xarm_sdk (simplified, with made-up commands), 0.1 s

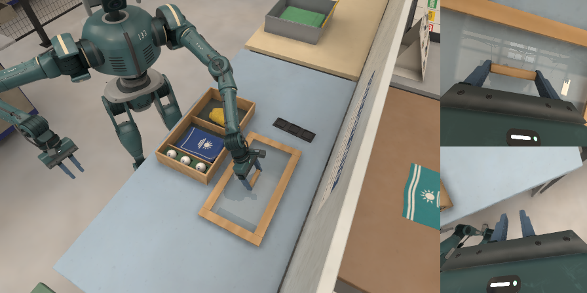R 400 -367 171, 38 15 -91, 35 -94 0, 26. L 697 223 36, 40 24 -88, 50 -86 0, 90. Base. Camera 1127 -179 1009, -53 30 -80, 51 86 -2
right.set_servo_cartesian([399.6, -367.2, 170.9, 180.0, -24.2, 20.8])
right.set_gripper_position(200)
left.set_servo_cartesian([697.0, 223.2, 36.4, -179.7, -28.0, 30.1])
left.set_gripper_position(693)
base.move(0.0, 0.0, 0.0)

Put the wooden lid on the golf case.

right.set_servo_cartesian([399.1, -367.3, 171.3, 180.0, -24.3, 20.8])
left.set_servo_cartesian([697.8, 223.7, 72.4, -179.9, -28.3, 30.3])
left.set_gripper_position(541)
base.move(0.1, 0.0, 0.0)
